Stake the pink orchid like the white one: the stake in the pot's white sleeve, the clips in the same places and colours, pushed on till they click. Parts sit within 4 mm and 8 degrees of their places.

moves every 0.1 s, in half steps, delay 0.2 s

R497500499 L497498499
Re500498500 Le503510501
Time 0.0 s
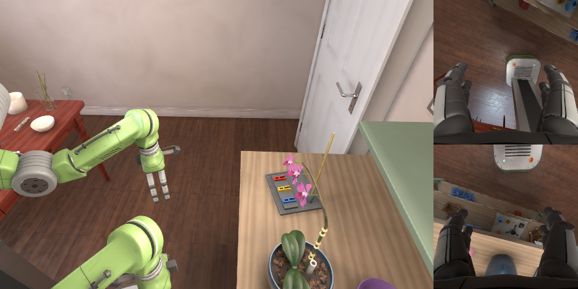C543 R462670301500600500475500597126t518426647i518574647m482574647r482426647e398625264 L446670387500600500525500403126t518574647i518426647m482426647r482574647e376625360

hold
hold
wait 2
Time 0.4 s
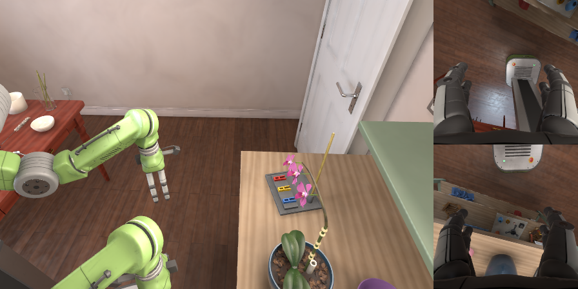C543 R462670301500600500475500597126t518426647i518574647m482574647r482426647e398625263 L446669387500600500525500403126t518574647i518426647m482426647r482574647e377626360

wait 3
B500501499
B500505496
B500510491
B501516486
B501522482
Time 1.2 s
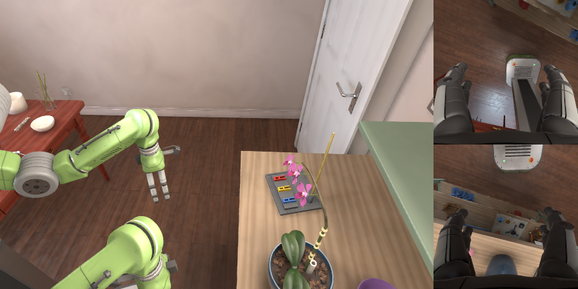C543 R462670301500600500476500597126t518426647i518574647m482574647r482426647e397625265 L447669387500600500524500403126t518574647i518426647m482426647r482574647e377626362

R498498505 L498502505 B501528477
B501533472
B502538468
B503542464
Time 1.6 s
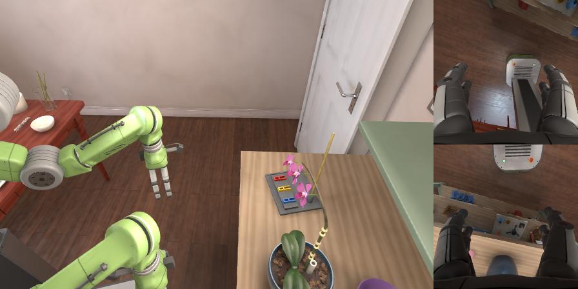C543 R460670305500600500482500598126t518426647i518574647m482574647r482426647e392625274 L449670392500600500518500402126t518574647i518426647m482426647r482574647e379626373

B503547460
B503550457
B503554455
B504558451
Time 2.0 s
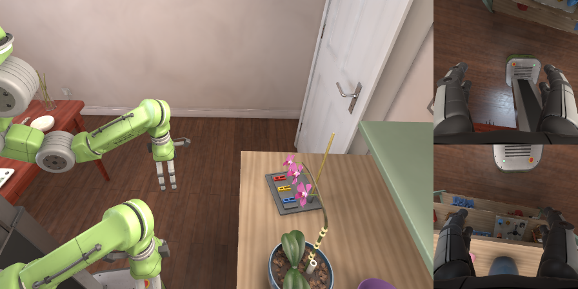C543 R456670313500600500493500600126t518426647i518574647m482574647r482426647e384625291 L455670401500600500507500400126t518574647i518426647m482426647r482574647e383626390

B504561448
B505563447
B505564446
B505565444
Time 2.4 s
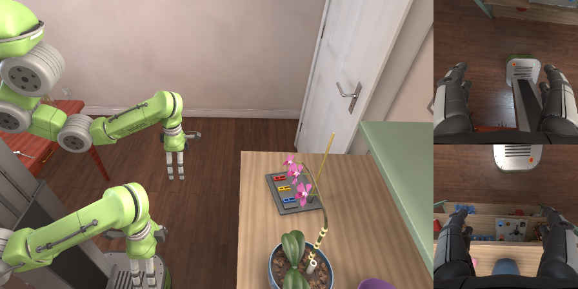C543 R452670325500600500508500600126t518426647i518574647m482574647r482426647e378625314 L464669412500600500492500400126t518574647i518426647m482426647r482574647e391626412

B505567443
B505567443
B505567443
B505566444
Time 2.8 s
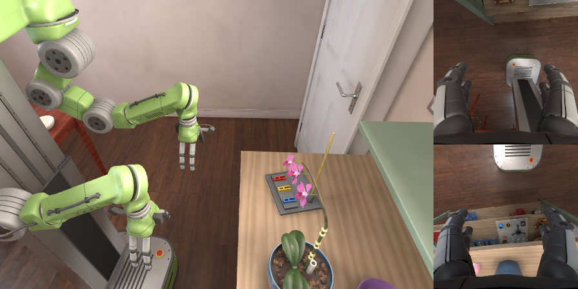C543 R450670338500600500524500597126t518426647i518574647m482574647r482426647e375625340 L477670422500600500476500403126t518574647i518426647m482426647r482574647e405626434

B504565445
B504563446
B504561447
B505558450
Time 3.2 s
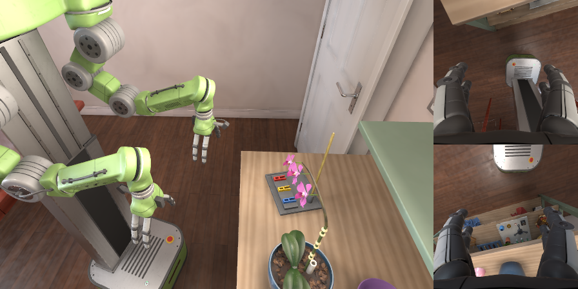C543 R450669352500600500540500592126t518426647i518574647m482574647r482426647e376625365 L490670430500600500460500408126t518574647i518426647m482426647r482574647e421626454

B504555454
B503552456
B503548459
B503544463
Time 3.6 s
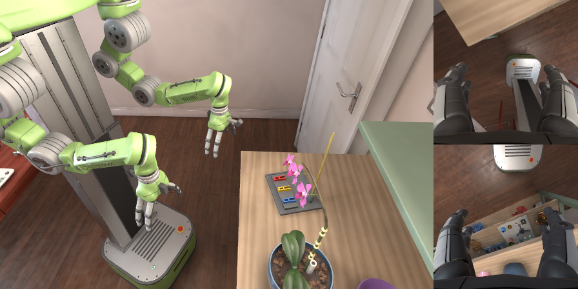C543 R452670364500600500553500585126t518426647i518574647m482574647r482426647e381625387 L503670435500600500447500415126t518574647i518426647m482426647r482574647e438626468

B502540467
B501534471
B501529475
B501523480
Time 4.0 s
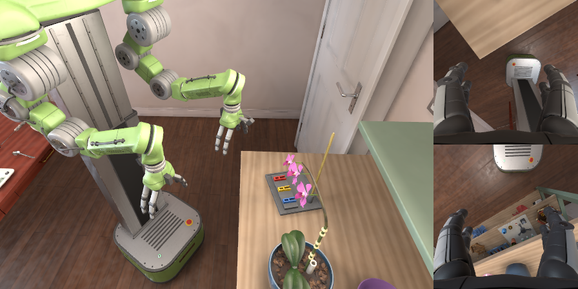C543 R455670372500600500562500579126t518426647i518574647m482574647r482426647e386625402 L514670437500600500438500421126t518574647i518426647m482426647r482574647e451626477

B501518485
B500512489
B500507494
hold
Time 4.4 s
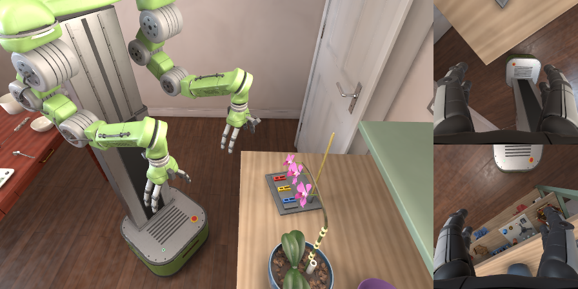C543 R456670376500600500566500575126t518426647i518574647m482574647r482426647e389625409 L519670438500600500434500425126t518574647i518426647m482426647r482574647e458626480

hold
hold
hold
hold
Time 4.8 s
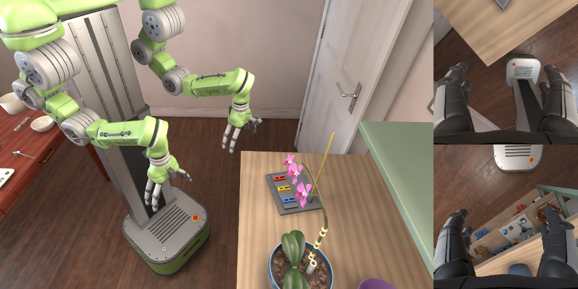C543 R456670376500600500567500575126t518426647i518574647m482574647r482426647e389625409 L519670438500600500433500425126t518574647i518426647m482426647r482574647e458626481

hold
R499502503 L499502503
R498514501e500514500 L498514501e500514500
R498528501e500530500 L498528501e500530500
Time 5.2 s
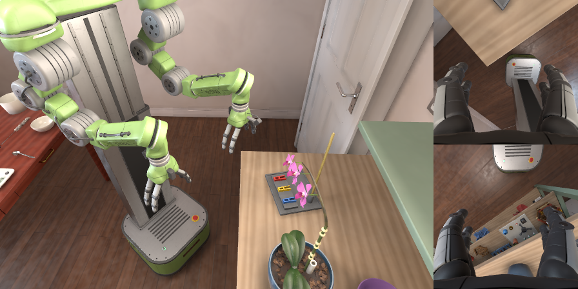C543 R456670376500600500567500575126t518426647i518574647m482574647r482426647e389625409 L519670438500600500433500425126t518574647i518426647m482426647r482574647e458626481

R498542501e500542500 L498542501e500542500
R498552501e500548500 L498550501e498548501
R498552501e500550500 L498550501e500548500
R500544500e500546500 L500546500e500546500
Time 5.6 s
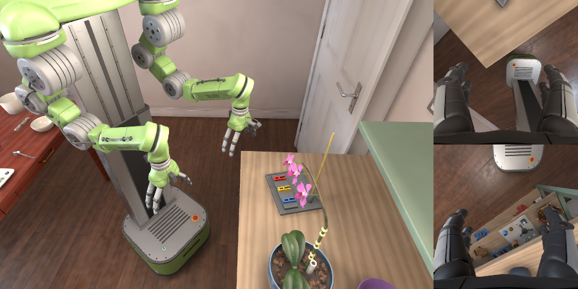C543 R456677376500600500567500575126t518426647i518574647m482574647r482426647e389634410 L519677438500600500433500425126t518574647i518426647m482426647r482574647e458634481

R498542501e500544500 L498544501e500544500
R498544501e500544500 L498544501e500544500
R498542501e500544500 L498540501e500544500
R498540501e500544500 L498540501e500544500
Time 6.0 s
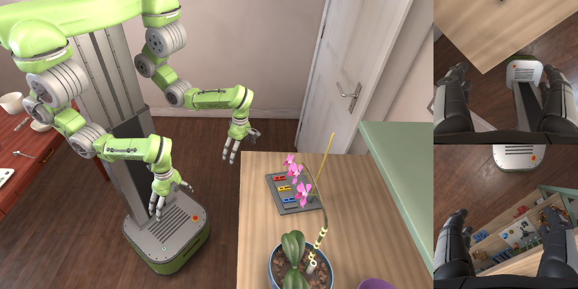C543 R456688376500600500567500575126t518426647i518574647m482574647r482426647e389643410 L519688438500600500433500425126t518574647i518426647m482426647r482574647e458644481

R498538501e500542500 L498540501e500542500
R498532501e500536500 L498532501e500538500
R498518501e502522499 L498516501e502524499
hold
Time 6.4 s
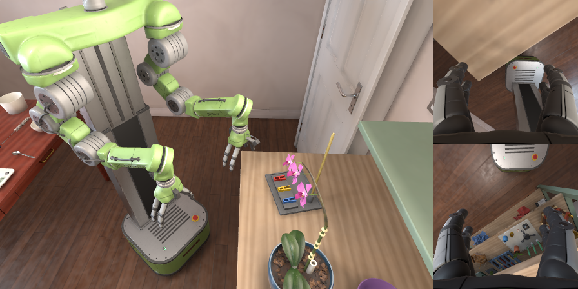C543 R456696376500600500567500575126t518426647i518574647m482574647r482426647e389652409 L519697438500600500433500425126t518574647i518426647m482426647r482574647e458653481

hold
hold
hold
R503498501496496500500t500503500i500497500m500497500r500503500 L502498499t500497500i500504500m500504500r500496500
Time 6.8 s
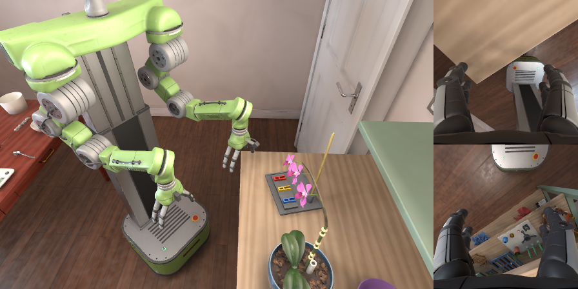C543 R456698376500600500567500575126t518426647i518574647m482574647r482426647e389653409 L519698438500600500433500425126t518574647i518426647m482426647r482574647e458654481

R506496499492492497500t500509500i500491500m500491500r500509500 L506494495499502498500t500491500i500509500m500509500r500491500
R511496499485486496500t500512500i500488500m500489500r500512500e496516502 L512486488499504498500t500488500i500512500m500512500r500488500
R515496500476480496500t500510500i500489500m500489500r500511500e493522503 L518478483496506497500t500490500i500511500m500511500r500489500e512496492
R522496501469470495500t500507500i500490500m500489500r500511500 L525470477494506496500t500493500i500511500m500511500r500489500
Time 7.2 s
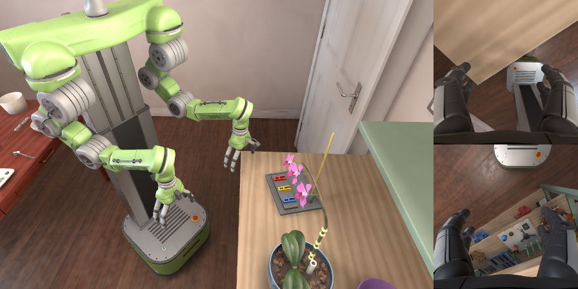C543 R458697376501600494562504578114t518435647i518565647m482565647r482435647e389655410 L521696436501600500432500426114t518565647i518435647m482435647r482565647e460654480

R527494501463462495500t500505500i500489500m500489500r500511500 L532462474493506494500t500494500i500511500m500511500r500489500
R528496503460458494500t500505500i500489500m500489500r500511500 L534460473490508493500t500495500i500511500m500511500r500489500
R529500504460458494500t500506500i500489500m500489500r500511500 L532458474489508494500t500494500i500511500m500511500r500489500
R530500503460458494500t500507500i500489500m500489500r500511500 L529456478488506493500t500493500i500511500m500511500r500489500
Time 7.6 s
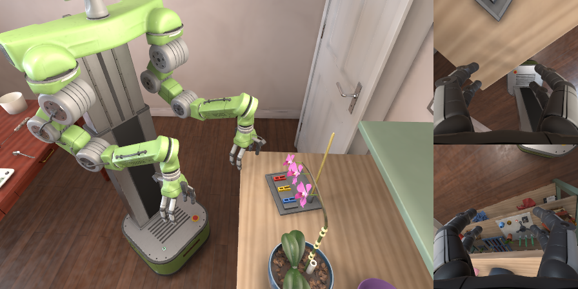C543 R463696375509595470541524588092t518444647i518551647m482551647r482449647e385658410 L527689431504600495429499430091t518556647i518449647m482449647r482551647e465651476

R530500503459458497500t500508500i500489500m500489500r500511500 L528454480485504492500t500492500i500511500m500511500r500489500
R529500504459460497500t500509500i500489500m500489500r500511500 L528454480485506492500t500491500i500512500m500512500r500488500
R529498502458460495500t500509500i500488500m500488500r500512500 L527454483485506492500t500491500i500512500m500512500r500488500
R529496500458460495500t500509500i500488500m500488500r500512500 L528452485484506490500t500491500i500512500m500512500r500488500
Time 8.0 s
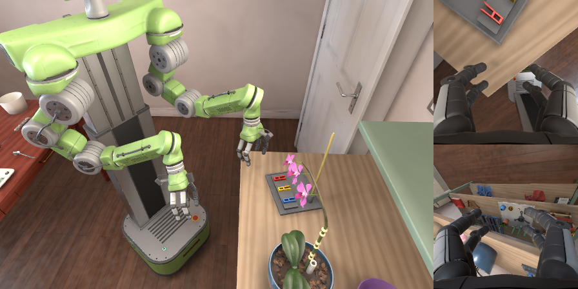C543 R471696375524582448514550585069t518454647i518538647m482538647r482462647e381662410 L534680426508598485426496433068t518546647i518462647m482462647r482538647e469649474

R529494500458462495500t500510500i500488500m500488500r500511500 L525452484482506491500t500490500i500511500m500511500r500489500
R528494498456462496500t500512499i500494499m500494499r500506499 L525454484482504491500t500488500i500506500m500506500r500494500
R528492498455464494500t500512499i500496499m500496499r500504499 L525454484484504490500t500488500i500504500m500504500r500496500
R529488500455464494500t500502500i500495499m500495499r500505499 L525452484484506490500t500497499i500505499m500505499r500495499
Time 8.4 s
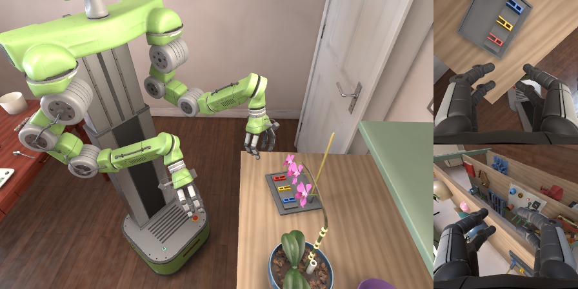C543 R478694374543562435493575566043t518466647i518525647m482525647r482475647e375665408 L540670421514595472423493437043t518533647i518475647m482475647r482525647e473647473

R529486500456464496500t500509498i500482495m500482495r500518495 L525452482484506490500t500490497i500517495m500517495r500483495
R527486501455464499500t500504500i500499500m500499500r500501500 L522454481483506488500t500495500i500500499m500500499r500500499
R528486503455464499500t500504500r500496501 L523454483483506488500t500493499i500506498m500506498r500494498
R529486504455464499500t500501501i500509502m500509502 L523452483486506489500t500500501i500492502m500492502r500508502
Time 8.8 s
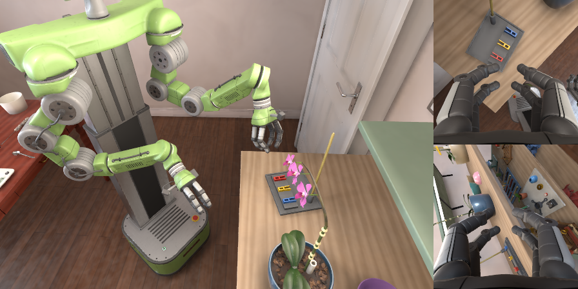C543 R485691374562539432481592535022t518476646i518514644m482514644r482486644e370667407 L546660417520590461419492441022t518523645i518485644m482485644r482515644e477645472

R528486509455464499500m500504501r500496501 L522452481487506491500t500501501
R528488509454464501500 L524450480486506489500
R529488511456464505500 L524452480486506489500
R530490512457464507500 L522452481487506491500
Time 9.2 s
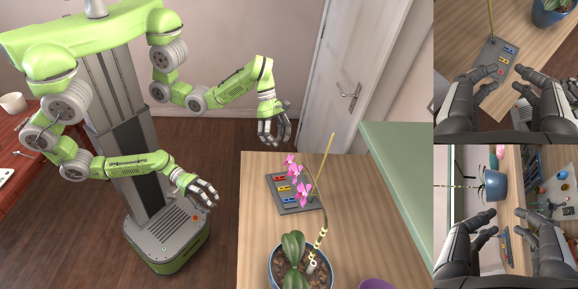C543 R492688375579518441476597498030t518477646i518523646m482523646r482478646e366668409 L552649412524584451416492446029t518523647i518478646m482478646r482522646e481643470

R531490514457464507500 L520450482487506491500
R532490512457464507500 L521448484486504489500
R532490512455464508500 L521450484486504489500
R532490512456464510500 L521448484486506489500
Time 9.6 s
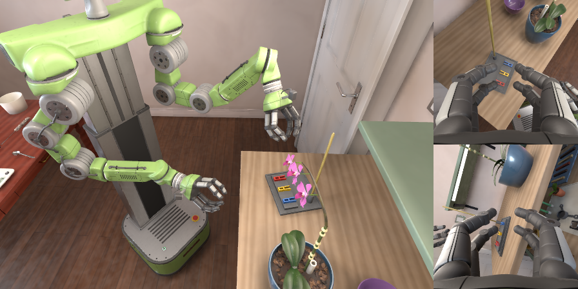C543 R500686378591507459476589461030t518477646i518523646m482523646r482477646e367669412 L557639408527577442413493450030t518523647i518477646m482477646r482523646e486640469

R533488509456466510500 L521448484486506489500
R532488507456466510500 L522448485486504489500
R531486505454466510500e539500504 L522450485487504491500
R529484504455466512500 L522450485487504491500
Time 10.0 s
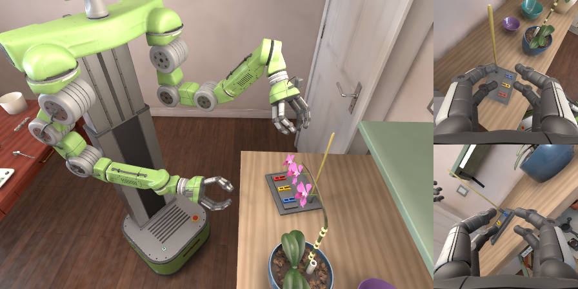C543 R507684381598504482484569429030t518477646i518523646m482523646r482477646e373669415 L562628404530568434411495454030t518523647i518477646m482477646r482523646e491637468

R529482504455464512500 L523450483486506489500
R526480503454464510500 L525452482485506487500
R526482503454464510500 L526454481484506490500
R524484504457466511500 L527462477485506492500
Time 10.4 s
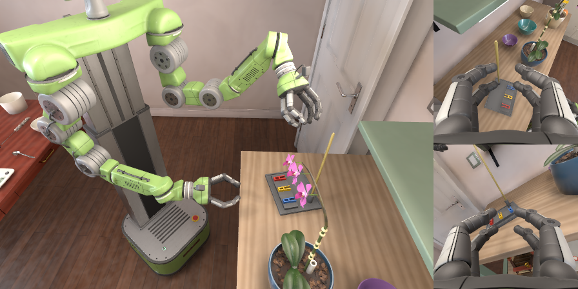C543 R514680382599510505500540408030t518477646i518523646m482523646r482477646e382669413 L568617400532559426409498458030t518523647i518477646m482477646r482523646e496634467

R524484504461468512500 L525470473487506491500
R520486504466472512500 L522480472489504492500
R517486503472476511500 L518490472490504493500
R513488505477480508500 L512498474
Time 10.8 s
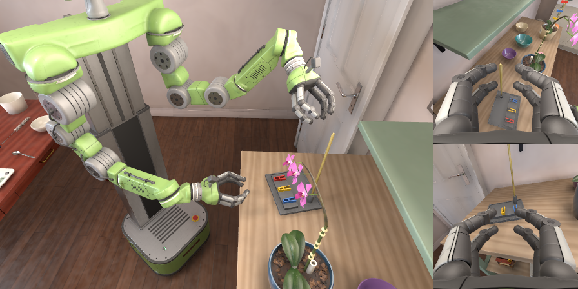C543 R519678383595522523520512403030t518477646i518523646m482523646r482477646e393668407 L574611394532550420407499463030t518523647i518477646m482477646r482523646e501632465

R511492504484486508500 L509500481496502497500
R506494504487490506500 L503500488
R504496503493494503500 L501500493497502499500
hold
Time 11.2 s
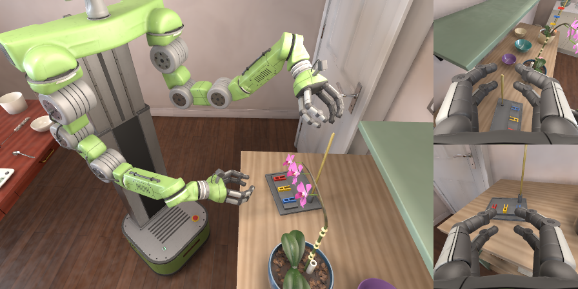C543 R522677384590531530531501405030t518477646i518523646m482523646r482477646e399666404 L576611389531547418407500464030t518523647i518477646m482477646r482523646e503632463

L497500499500500500500
hold
R498498501500500500500
L496498502
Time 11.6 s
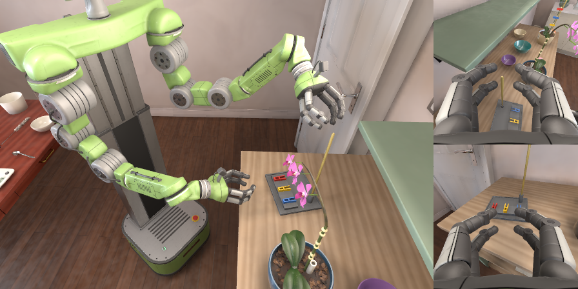C543 R522676384590532530532500405030t518477646i518523646m482523646r482477646e399666404 L577611389531547417406500465030t518523647i518477646m482477646r482523646e503632463

hold
L496496502
R496498502 L495496503
hold
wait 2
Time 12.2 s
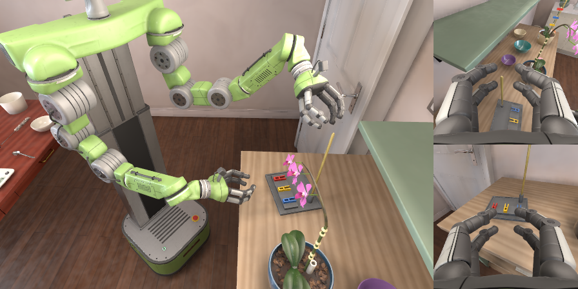C543 R522676385590532530532500405030t518477646i518523646m482523646r482477646e399666404 L576611389531547417406500465030t518523647i518477646m482477646r482523646e503632463

R504500503 L499500498
R511504506499502498500 L503502496
R524510513500506496500 L507506492500498500500
R535514519502508495500 L512512488t500497499i500502500m500502500r500498500
R546516523502510495500 L513516485i500503499m500503499r500497499
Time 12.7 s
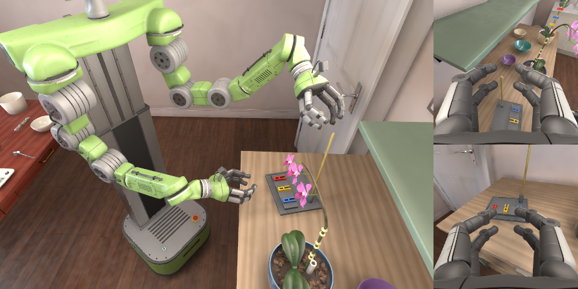C543 R524677385590532529531500405030t518477646i518523646m482523646r482477646e400666404 L577611388531547417406500465030t518523647i518477646m482477646r482523646e503632463

R553520524501512493500 L510520484t500489497i500514496m500514496r500486496
R556522525501514493500 L508522483t500498501i500503501m500503501r500497501
R554522526503512492500 L504520485t500494499i500509498m500509498r500491498
R547518524503512492500 L500514491t500503501i500496502m500496502r500504502
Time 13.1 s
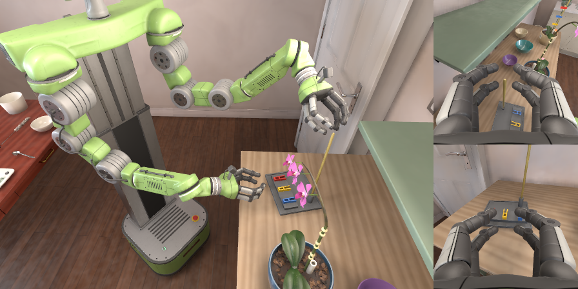C543 R535681390594527523524500403030t518477646i518523646m482523646r482477646e405667404 L580616385531547418407500464015t518516645i518485644m482485644r482515644e504633461

R541516521501510493500 L498506496
R529510515500508496500 L497502499
R517504508
R504502505
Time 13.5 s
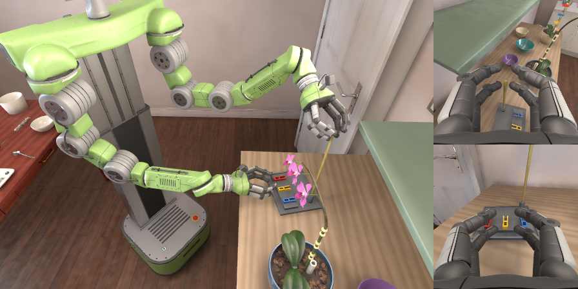C543 R546685394596522516516500401030t518477646i518523646m482523646r482477646e411668404 L581618383532547417407500464019t518517646i518483646m482483646r482517646e504634461

hold
hold
hold
Lt500498500i500502500m500502500r500498500
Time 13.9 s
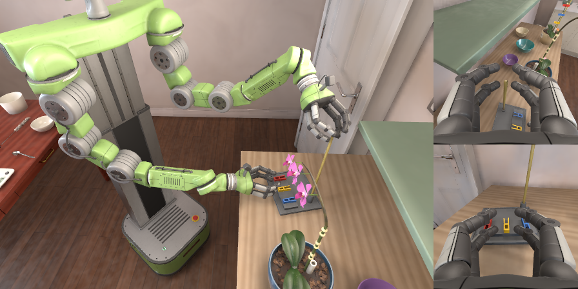C543 R547686395596522515515500401030t518477646i518523646m482523646r482477646e411668404 L581619383532547417407500464020t518518646i518482646m482482646r482518646e504634461

Lt500496500i500505500m500505500r500495500
hold
Lt500496500i500505500m500505500r500495500
Lt500496500i500505500m500505500r500495500
Lt500496500i500505500m500505500r500495500
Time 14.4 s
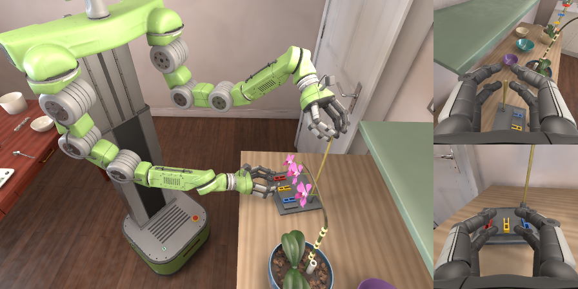C543 R547686395596522515515500401030t518477646i518523646m482523646r482477646e411668404 L581619383532547417407500464011t518514646i518487647m482487647r482513647e504634461

Lt500496500i500505500m500505500r500495500
Lt500496501i500505500m500500499r500500499
Lt500496500i500505500m500500499r500500499
Lt500495500
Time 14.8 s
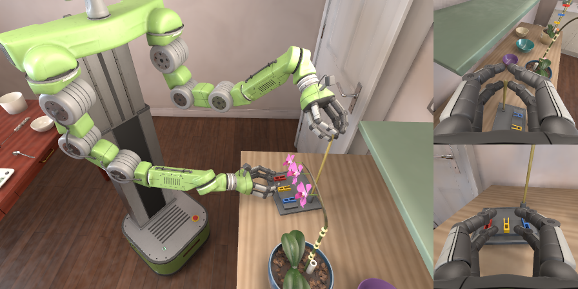C543 R547686395596522515515500401030t518477646i518523646m482523646r482477646e411668404 L581619383532547417407500464000t518509646i518493647m482489647r482511647e504634461

Lt500498498i500504497m500507498r500494498
Lt500498498i500505497r500493498
hold
hold
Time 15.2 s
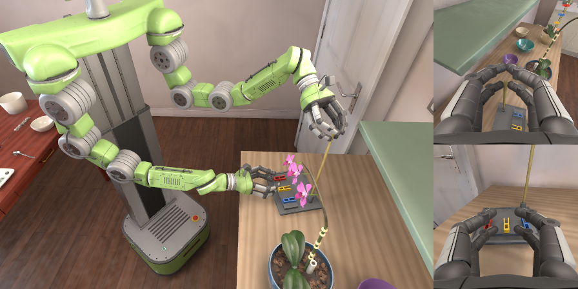C543 R547686395596522515515500401030t518477646i518523646m482523646r482477646e411668404 L581619383532547417407500464000t518507646i518494646m482490647r482510646e504634461

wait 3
L496498497
hold
hold
Lr500494498
hold
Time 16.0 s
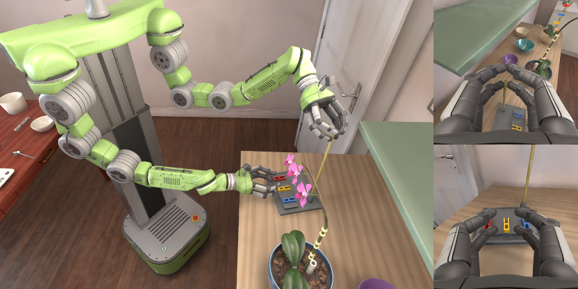C543 R547686395596522515515500401030t518477646i518523646m482523646r482477646e411668404 L581619383532547418407500464000t518507646i518494646m482490647r482510647e504634461

R500500500 L496494502
R502502499 L496488502
R507508501 L497476499
R512514501 L497462499
R516518501 L495450498
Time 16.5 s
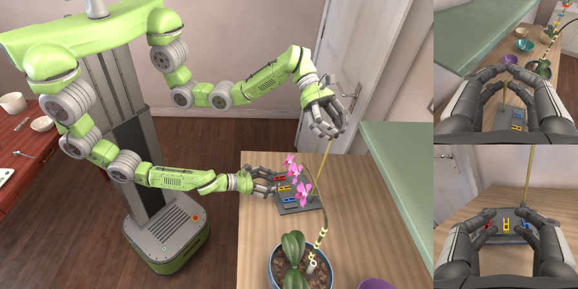C543 R548687395596522515515500401030t518477646i518523646m482523646r482477646e412668404 L581617383532547418407500464000t518507646i518494646m482490647r482510647e505633460

R519524502499500498500 L494442496
R520524504 L491434486
R517522503 L488430470
R512516501 L484426452
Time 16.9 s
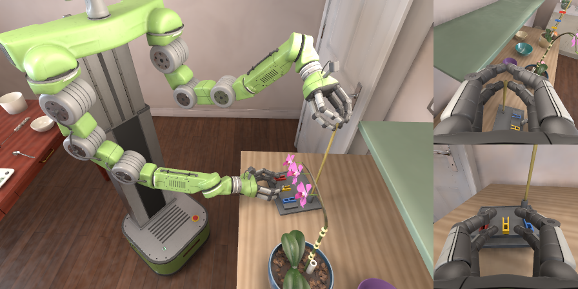C543 R553692396597521515515500401030t518477646i518523646m482523646r482477646e417669403 L581605382532547417407500464000t518507646i518494646m482490647r482510647e507625458

R506510499 L479422437
R503504501t500505500i500496500m500495500r500505500 L475422423
L472428416499498498500
Rt500505500i500496500m500495500r500505500 L469442411
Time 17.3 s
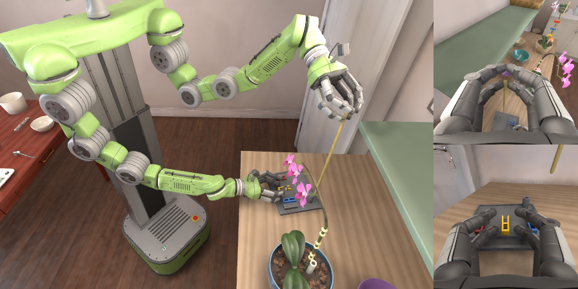C543 R555695396597521515515500401028t518478647i518522646m482522646r482478646e420669403 L577589369531547418407500464000t518507646i518494646m482490647r482510647e509612450

Rt500505500i500496500m500495500r500505500 L466456403
R497498499t500505500i500496500m500495500r500505500 L466470399
Rt500505500i500496500m500495500r500505500 L464478395
Rt500505500i500496500m500495500r500505500 L468486398
